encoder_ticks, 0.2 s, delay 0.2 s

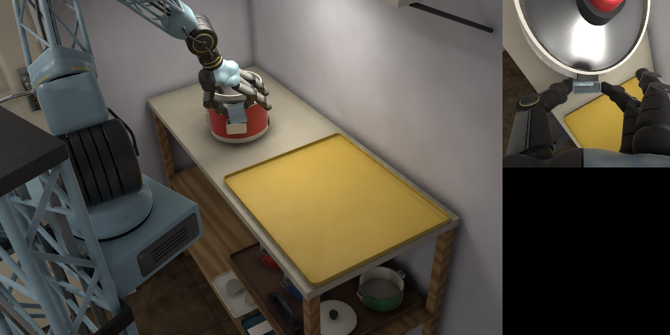R joints -67 49 -50 116 73 25 14, 670 273 154, 35 0 -94, 64 -73 24, 45, tips 0 -35 176, 30 94 176, 0 33 177, -30 95 176. Torso joints 583. Camera -299 -736 949, 57 57 -59, 66 -75 -8
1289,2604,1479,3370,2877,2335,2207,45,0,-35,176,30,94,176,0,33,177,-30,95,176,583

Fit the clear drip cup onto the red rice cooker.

1293,2606,1485,3369,2882,2332,2203,30,0,-24,173,30,94,176,0,16,173,-30,95,176,583
